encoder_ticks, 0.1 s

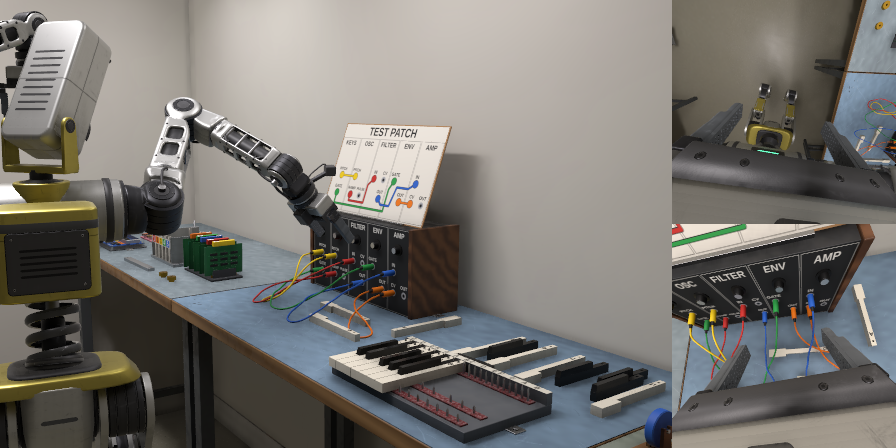R joints 128 16 82 129 -71 -58 -91, 112 -633 199, 19 -63 -75, -96 -28 0, 100. L joints 154 2 -111 59 153 -110 57, 342 -3 464, 0 0 -100, 0 -100 0, 110. Torso joints 389. Base. Camera -1471 34 495, 91 -39 -16, -39 -92 0
3501,2229,2980,3518,1239,1390,1013,100,3795,2067,785,2720,3789,795,2694,110,389,0,0,2048

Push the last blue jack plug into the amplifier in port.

3502,2220,2975,3525,1234,1386,1011,110,3795,2067,785,2720,3789,795,2694,110,389,0,0,2048
